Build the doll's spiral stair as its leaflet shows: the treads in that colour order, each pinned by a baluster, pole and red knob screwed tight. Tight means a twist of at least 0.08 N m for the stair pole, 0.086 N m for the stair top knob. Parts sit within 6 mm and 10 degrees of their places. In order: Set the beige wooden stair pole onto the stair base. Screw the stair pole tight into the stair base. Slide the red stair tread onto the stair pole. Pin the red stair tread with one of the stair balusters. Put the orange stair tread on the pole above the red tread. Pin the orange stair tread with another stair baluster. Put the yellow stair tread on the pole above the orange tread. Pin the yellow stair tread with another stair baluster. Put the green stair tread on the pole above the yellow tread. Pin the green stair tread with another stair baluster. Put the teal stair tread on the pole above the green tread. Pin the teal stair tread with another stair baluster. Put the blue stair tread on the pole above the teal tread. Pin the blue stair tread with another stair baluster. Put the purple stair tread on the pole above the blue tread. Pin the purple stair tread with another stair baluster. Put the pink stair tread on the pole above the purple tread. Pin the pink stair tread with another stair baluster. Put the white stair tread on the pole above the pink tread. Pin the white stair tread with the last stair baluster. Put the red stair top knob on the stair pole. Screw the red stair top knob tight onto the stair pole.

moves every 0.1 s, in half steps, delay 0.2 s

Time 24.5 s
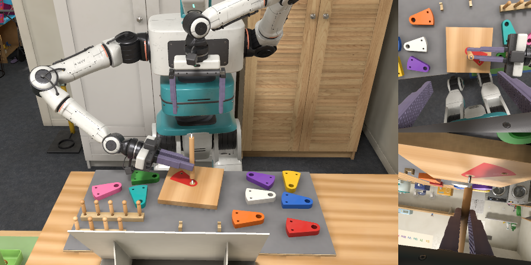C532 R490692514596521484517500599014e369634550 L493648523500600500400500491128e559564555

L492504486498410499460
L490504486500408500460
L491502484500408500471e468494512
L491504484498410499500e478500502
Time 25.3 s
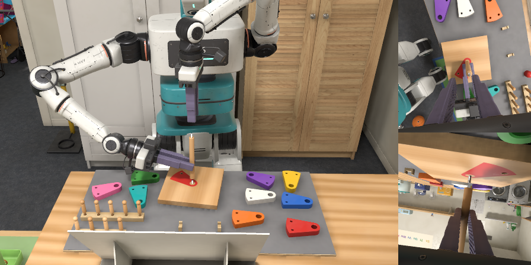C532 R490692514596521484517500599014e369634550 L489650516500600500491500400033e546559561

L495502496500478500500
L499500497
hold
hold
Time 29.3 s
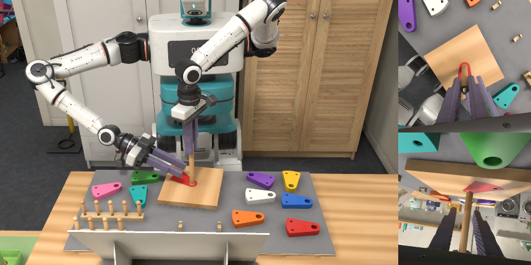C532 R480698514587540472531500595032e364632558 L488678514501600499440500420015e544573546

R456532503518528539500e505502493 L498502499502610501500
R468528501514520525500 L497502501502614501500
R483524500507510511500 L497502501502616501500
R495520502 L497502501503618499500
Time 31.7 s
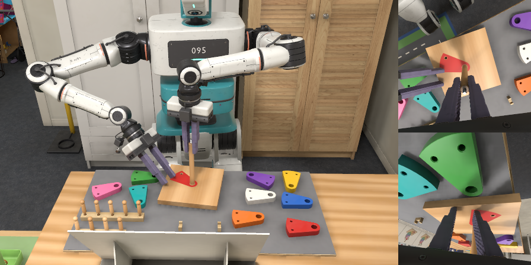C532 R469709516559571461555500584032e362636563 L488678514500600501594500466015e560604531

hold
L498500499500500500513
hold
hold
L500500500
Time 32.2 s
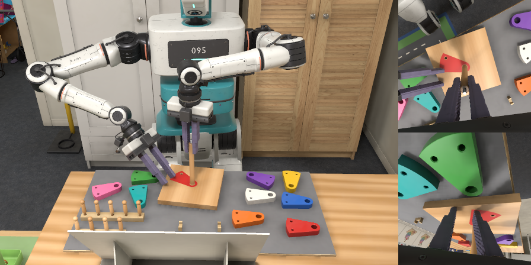C532 R469709516559571461555500584032e362636563 L488678514500600501594500466016e560604531

hold
L499500502498468499500
L497502503498420499500
L497502503500392500500
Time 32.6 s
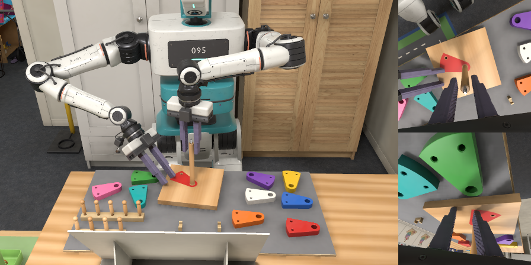C532 R469709516559571461555500584032e362636563 L488678514500600501595500469028e560604531

L498500499500384500500
L499500497500382500500e495476507
L498500499500382500500
L500500500500384500500
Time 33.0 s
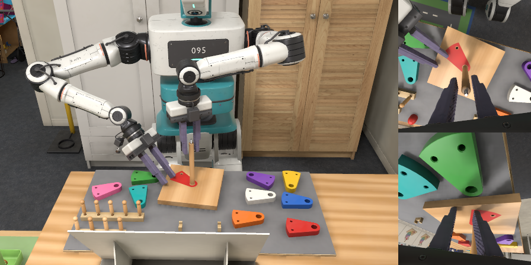C532 R469709516559571461555500584032e362636563 L487679514500600500588500548028e559601532

L500500500500384500500
L501500498500384500500
L499500497498384499500e492472510
L501500498498382499500
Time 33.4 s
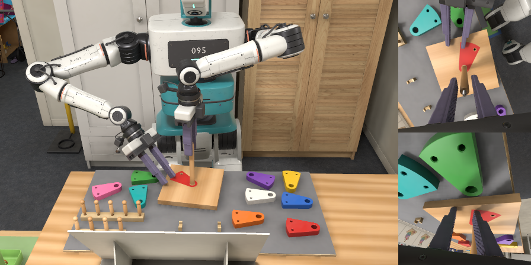C532 R469709516559571461555500584032e362636563 L487679514500600500517500598028e558596533

L501500498500382500500
L500500500500384500500e489470513
L500498500500384500500
L500498500498384499500
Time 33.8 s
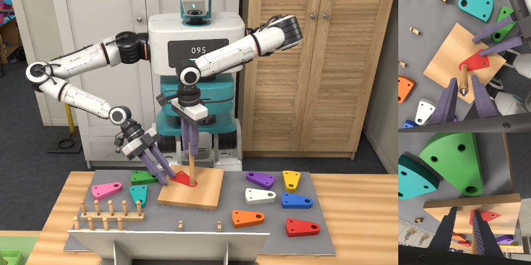C532 R469709516559571461555500584032e362636563 L487679514500600500434500575028e556591535

L503500499498382499500
L502502501500382500500
L500500500500384500500e477466521
L501498498500384500500
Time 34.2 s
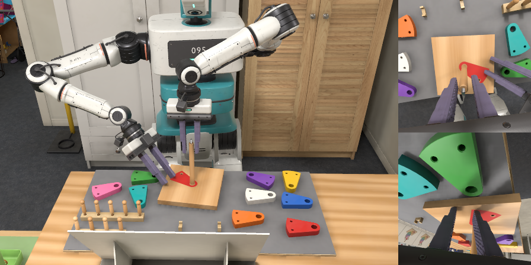C532 R469709516559571461555500584032e362636563 L487678514500600500400500494028e553584538

L502500501500384500500
L502500501500392500500
L500500500500408500473
L500500500500438500500
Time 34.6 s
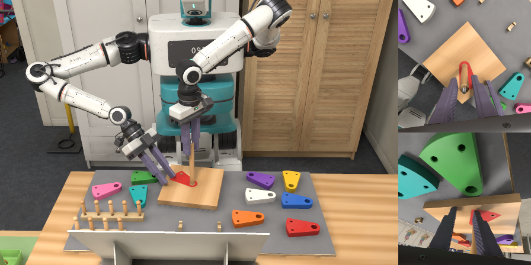C532 R469709516559571461555500584032e362636563 L488679514500600500441500419028e548577543

L500500500501474498500
hold
hold
L500500500500532500500
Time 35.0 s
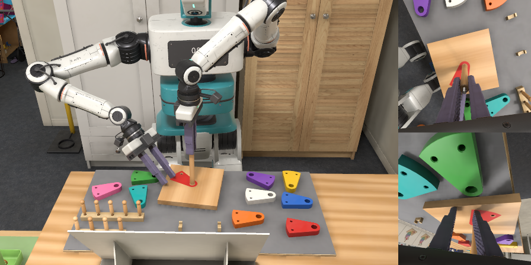C532 R469709516559571461555500584032e362636563 L487678514500600500475500403015e544574546

L500500500500580500500
L500500500500608500500
L498500499500616500500
L498500499500618500500
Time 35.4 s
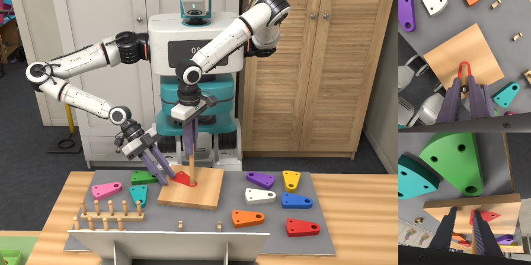C532 R469709516559571461555500584032e362636563 L488678514500600500439500420015e546576544

L499500497500616500500
L499500497502616501500e519528484
L496500499502616501500
L496500499502616501500
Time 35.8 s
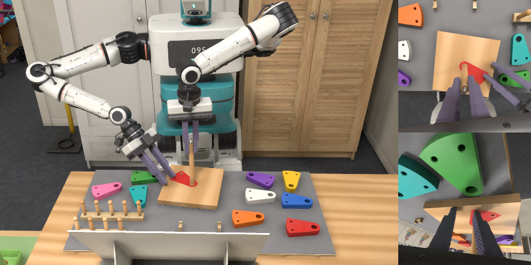C532 R469709516559571461555500584032e362636563 L488678514500600500400500498015e552583539

L496502500501618503500
L496502500501618503500
L496502500502616501500
L495502502502616501500e508524490
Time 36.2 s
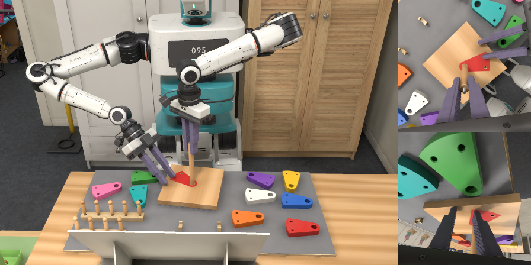C532 R469709516559571461555500584032e362636563 L488678514500600499436501577015e556589536

L495502502501618503500
L495502502503618503500
L497502503503616503500
L496502505501618503500e507520494
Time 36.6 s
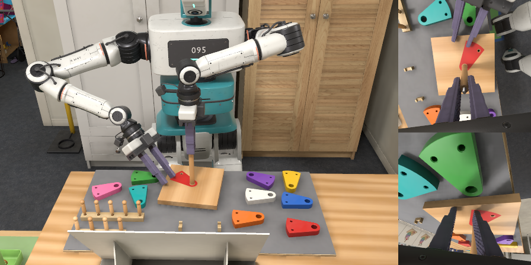C532 R469709516559571461555500584032e362636563 L488678514501600500520500598015e558595533

L496502505502618501500
L496502505502618501500
L498502506502618501500
L498502506502608501500
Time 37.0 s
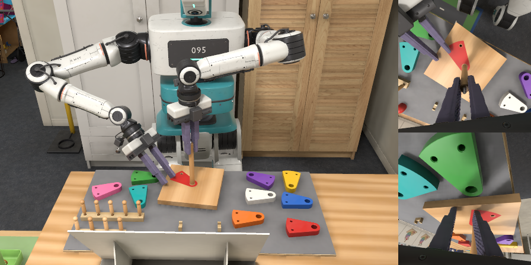C532 R469709516559571461555500584032e362636563 L488678514501600500589500546015e559600532

L498502506502592501500
L498500506502562501500
L498500506500528500500
hold
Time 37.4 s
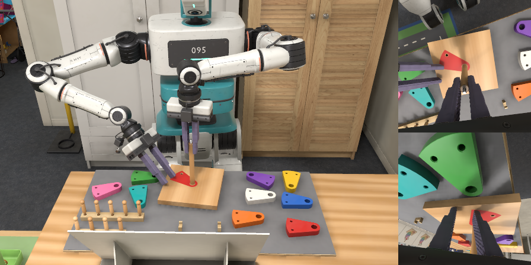C532 R469709516559571461555500584032e362636563 L488679514500600500596500473015e560605531

hold
L498500506502500501513
hold
hold
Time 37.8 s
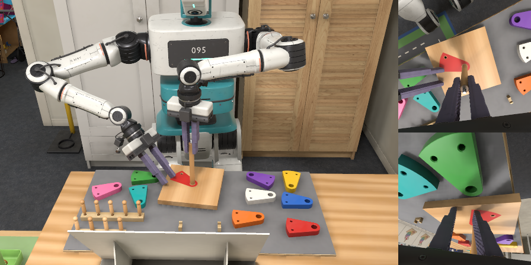C532 R469709516559571461555500584032e362636563 L488679514500600500594500466015e560605531

L496500505
L497500501500498500500
Le499494502
L500502500500488500500
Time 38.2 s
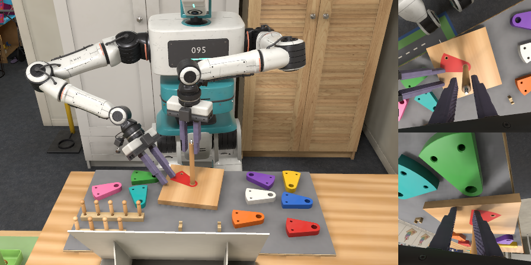C532 R469709516559570461555500584032e362636563 L487678514500600500594500466028e560605531

L499500502500446500500
L500500500500404500500
L498500499500386500500e494480504
L498500499500382500500
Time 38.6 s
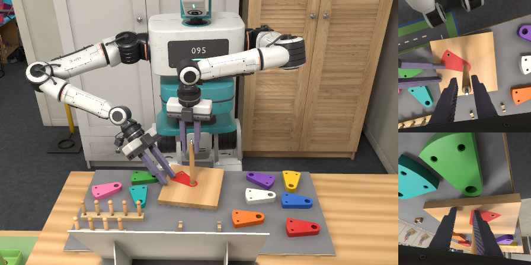C532 R469709516559571461555500584032e362636563 L487678514500600500600500494028e560604531

L498500499500382500500
L500500500500384500500e493478506
L501500498500384500500
L498500499500382500500
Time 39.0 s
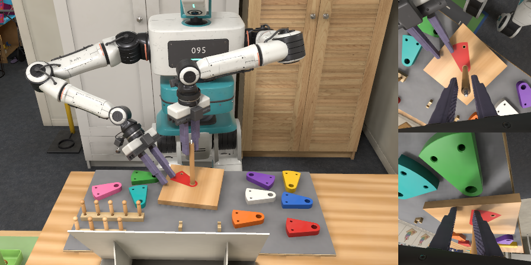C532 R469709516559571461555500584032e362636563 L487679514500600500567500574028e559600532

L499500497500382500500e492472510
L501500498500384500500
L501500498500384500500
L500500500500384500500
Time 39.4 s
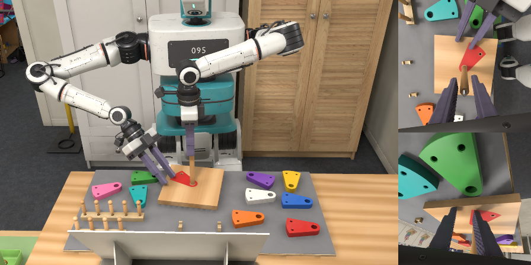C532 R469709516559570461555500584032e362636563 L487679514500600500483500599028e557594534

L501500498498384499500
L501500498498384499500e486466516
L500500500500382500500
L502500501500382500500
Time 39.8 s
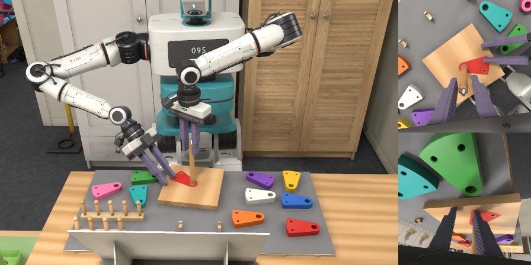C532 R469709516559571461555500584032e362636563 L487679514500600500413500549028e555589536

L502500501500384500500
L502500501500384500500
L500500500500384500500
L500500500500386500500e469466525
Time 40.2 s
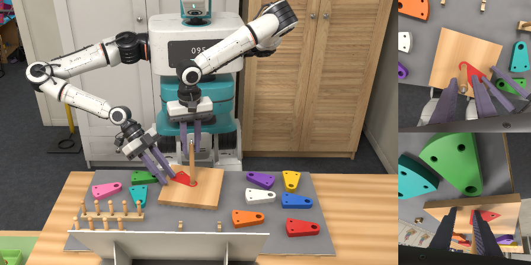C532 R469709516559571461555500584032e362636563 L487679514500600500407500462028e552582539

L500500500501400498500
L500500500501420498473
L500500500500456500500
hold
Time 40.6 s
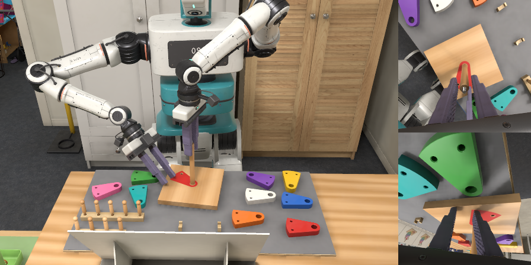C532 R469709516559570461555500584032e362636563 L487679514500600500463500407028e546575544

hold
hold
L500500500500500500500
L500500500500512500500
L500500500500554500500
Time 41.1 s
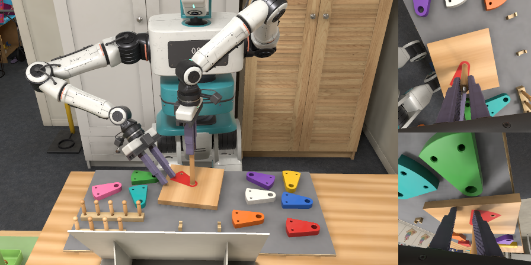C532 R469709516559571461555500584032e362636563 L487679514500600500475500403015e544574546

L501500498500596500500
L501500498500614500500
L499500497500616500500
L497500497500616500500
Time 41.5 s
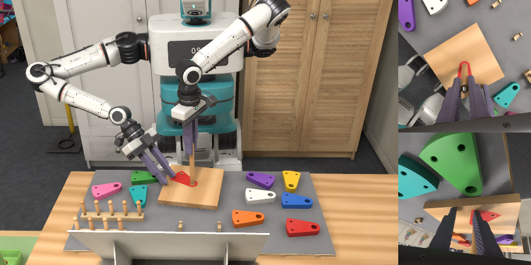C532 R469709516559571461555500584032e362636563 L487679514500600500439500420014e547577543

L497500497500616500500
L496500499501618503500
L494502498501618503500
L494502498501616503500e511526487
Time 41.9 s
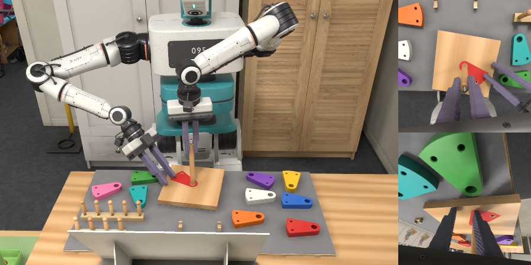C532 R469709516559571461555500584032e362636563 L488678514501600500400501497014e553584538

L494502500501616503500
L494502500501618503500
L493502502501618503500
L493502502503618503500
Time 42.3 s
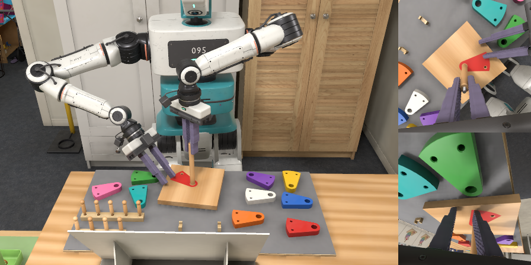C532 R469709516559571461555500584032e362636563 L488678514501600499435501576014e556590535

L492502504503618503500
L492502504503616503500e507524492
L493502506503616503500
L493502506503618503500
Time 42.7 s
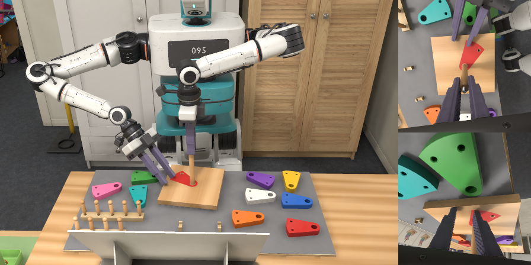C532 R469709516559571461555500584032e361636563 L488678514501600499520500598014e558597533

L495502507503618503500
L495502509503618503500e506516496
L495502509502614501500
L495502507502602501500
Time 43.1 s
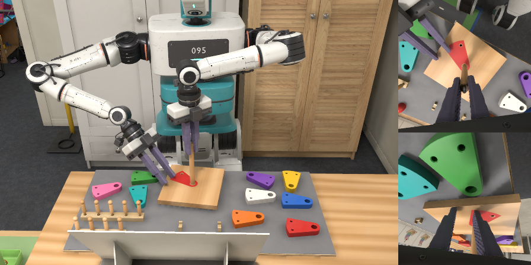C532 R469709516559571461555500584032e362636563 L488678513501600500589499546014e559602531

L496502505502582501500
L498502506501546503500
hold
hold
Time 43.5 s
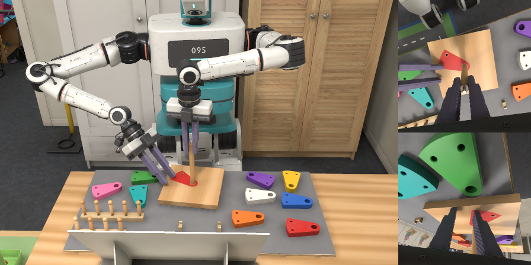C532 R469709516559571461555500584032e362636563 L488679514501600500596499472014e560605531

L500500500500500500500
hold
hold
hold
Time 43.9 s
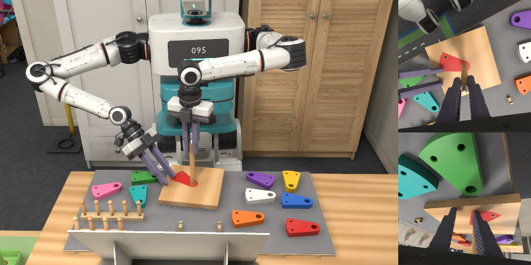C532 R469709516559570461555500584032e362636563 L488679513500600500594500466014e561605531

hold
L499500502500500500513
hold
hold
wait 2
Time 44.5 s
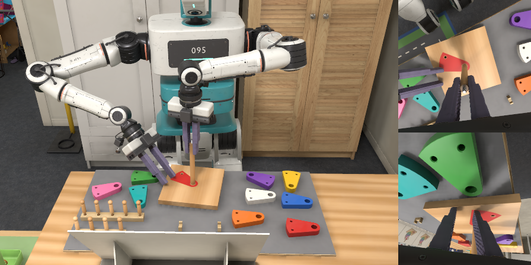C532 R469709516559571461555500584032e362636563 L488679514500600500594500466018e561605531

hold
L498500499500482500500
L495500502500444500500
L494500504500414500500
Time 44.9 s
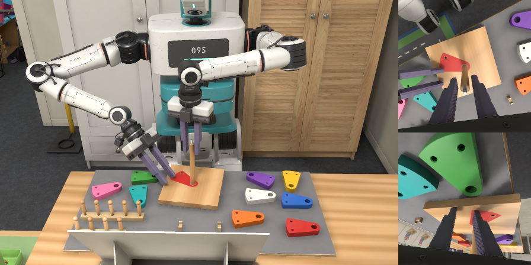C532 R469709516559571461555500584032e362636563 L488679514500600500595500468027e561605531

L497500503500396500500
L500500500500386500500
L501500498500382500500e492476505
L499500497500382500500
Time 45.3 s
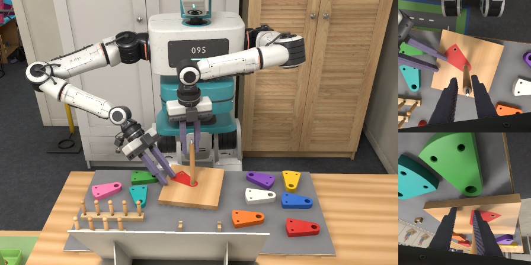C532 R469709516559570461555500584032e362636563 L487679514500600500594500535027e560603531

L498500499500384500500
L498500499500384500500
L501500498500382500500
L501500498500382500500e495474509
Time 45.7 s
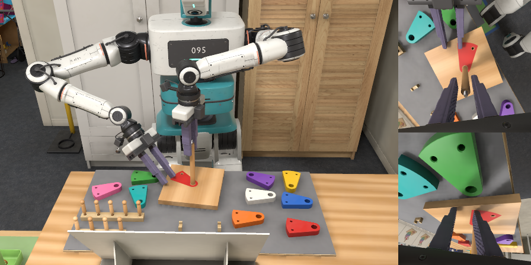C532 R469709516559571461555500584032e362636563 L487679514500600500531500595027e559599532

L500500500500384500500
L501500498498384499500
L501500498498384499500
L501500498500384500500e489470513
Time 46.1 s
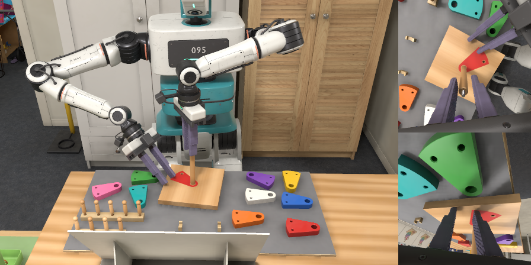C532 R469709516559571461555500584032e362636563 L487679514500600500445500584027e557593534

L500500500500382500500
L500500500500382500500
L502500501500384500500
L502500501498384499500
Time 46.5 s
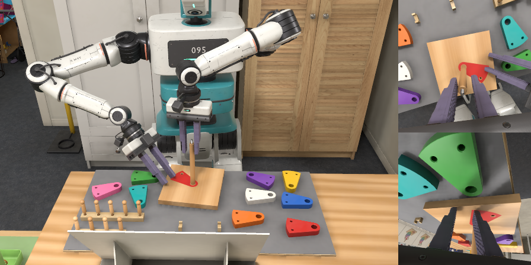C532 R469709516559570461555500584032e362636563 L487679514500600500400500509027e554587537

L500500500498384499500e475466521
L500500500500396500500
L501500498500424500500
L501500498500456500473
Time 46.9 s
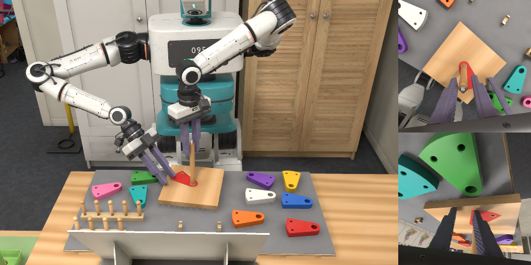C532 R469709516559570461555500584032e362636563 L487679514500600499430500429027e550580540

L500500500500482500500
hold
hold
L500500500
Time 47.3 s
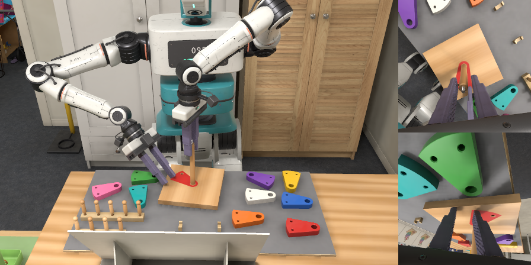C532 R469709516559571461555500584032e362636563 L488679514500600500453500412027e548578542

L499500497500500500500
L499500497500508500500
L499500497500528500500
L499500497500556500500
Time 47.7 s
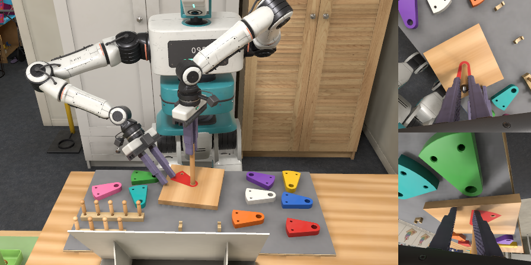C532 R469709516559571461555500584032e362636563 L488679514500600500453500412015e548578542

L499500497500588500500
L497500497502610501500
L497500497502618501500
L494502498501618503500
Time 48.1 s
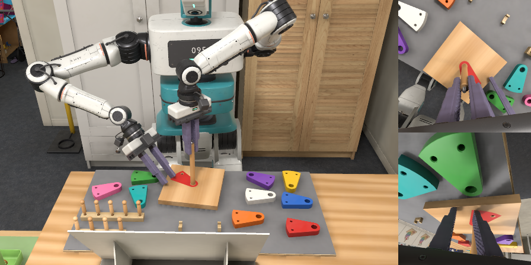C532 R469709516559571461555500584032e362636563 L488679514501600500415500447015e551581540

L494502498501618503500e516530485
L494502498501618503500
L493502497501618503500
L493502497503618503500
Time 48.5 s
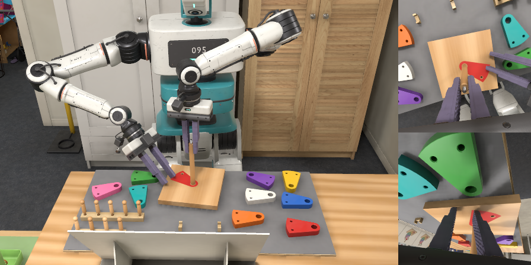C532 R469709516559571461555500584032e362636563 L488679514501600499405501533015e555587537

L492504499503618503500
L492504499503620503500e510526491
L491504501503620503500
L492504504502618505500
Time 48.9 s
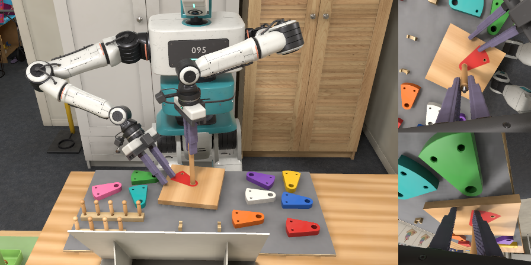C532 R469709516559571461555500584032e362636563 L488678514502600500466501594015e557594534

L492504504502618505500
L492504504503606503500
L493504506503578503500
L493504506501548503500
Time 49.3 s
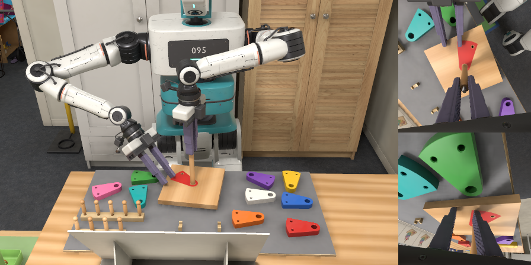C532 R469709516559571461555500584032e361636563 L488678513501600500551500586015e559599532

L493504506501522503500
hold
hold
L495504507501532503500
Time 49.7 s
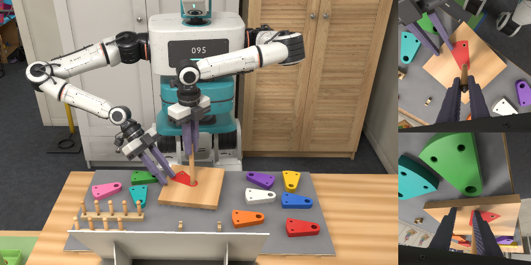C532 R469709516559571461555500584032e361636563 L488678513501600500574499567015e559601531

L495504507501564503500e505510498
L495504507501574503500e503506499
L495504509501574503500
L495504509501574503500
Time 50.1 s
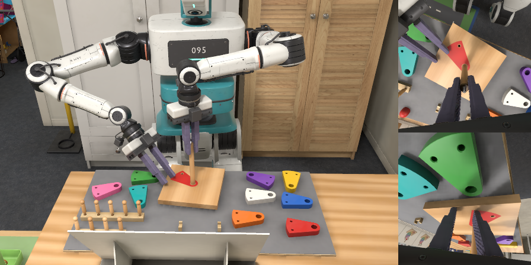C532 R469709516559571461555500584032e362636563 L488678513501600500590499543015e559602531

L495504507501572503500
L495502507502556501500
L496502505502538501500
L496502505501528503500
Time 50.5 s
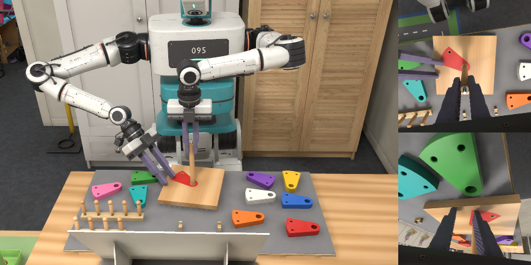C532 R469709516559571461555500584032e362636563 L488679514501600500600499492015e560604531

R500500500 L500500500500490500500
hold
hold
hold
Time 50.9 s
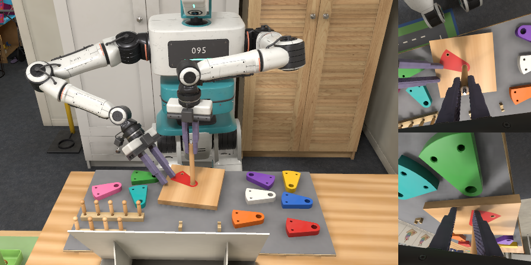C532 R469709516559571461555500583032e361636563 L488679514501600500599499487015e560605531

hold
R500502500
R500504500 L498500499500504500500
R500506500 L499500497500524500500
L499500497500548500500
L499500497500562500500
